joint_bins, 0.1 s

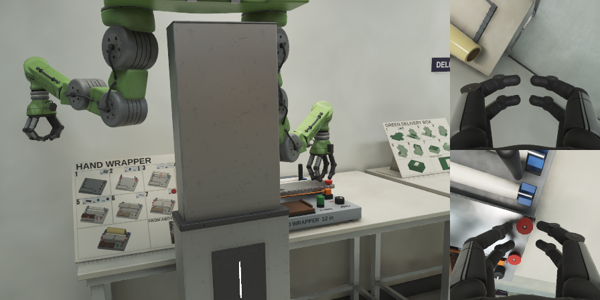R joints 58 1 18 96 117 152 131, 285 -520 111, 0 1 -100, 29 -96 -1, 39, tips 18 -28 146, 18 27 147, -18 27 147, -18 -27 146. L joints 35 17 76 21 117 151 26, 497 492 311, 0 0 -100, -57 82 0, 14, tips 18 15 131, 18 -15 131, -18 -15 130, -18 15 131. Torso joints 841. Base. Camera -980 281 462, 94 -30 -15, -31 -95 -4

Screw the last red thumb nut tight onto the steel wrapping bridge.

128 128 133 121 130 125 92 80 128 128 128 128 128 128 128 128 128 128 128 128 128 128 128 128 128 128 128 28 128 128 128 128 128 128 128 128 128 128 128 128 128 128 128 128
